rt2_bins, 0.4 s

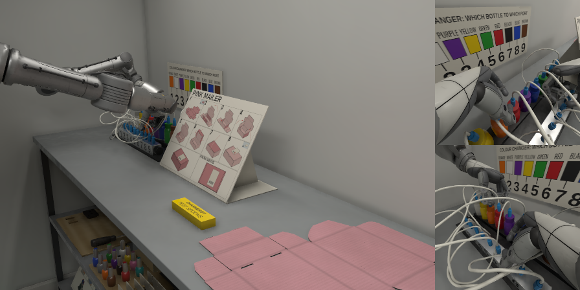R 731 143 937, -22 50 -84, 92 40 0, 11, tips 17 31 122, 18 70 124, 7 47 84, -11 43 72. L 817 259 977, -20 -45 -87, -91 41 0, 11, tips 17 -31 122, 18 -70 124, 7 -46 80, -11 -43 71. Base. Camera 23 -1445 1361, 53 80 -28, 83 -55 -1

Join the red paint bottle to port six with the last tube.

0 139 104 190 127 125 126 230 128 129 128 128 128 128 128 128 125 128 128 128 132 137 166 130 126 130 229 128 128 128 128 128 128 128 128 128 128 128 128 128 128 128
